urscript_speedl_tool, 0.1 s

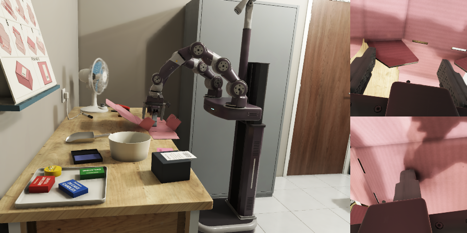R -107 405 1669, 6 88 -47, -19 47 86, 0. L -112 333 1552, -8 100 -1, 97 8 21, 94. Base. Camera 1281, 1 20 98, 100 -6 0

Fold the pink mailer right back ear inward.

speedl(in_tool([0.000, 0.000, 0.000, 0.00, 0.00, 0.00]), a=5) # right
rq_move(254) # right
speedl(in_tool([0.002, 0.104, -0.043, -0.59, -0.03, 0.00]), a=5) # left
rq_move(0) # left
set_base([0.000, 0.000, 0.00])
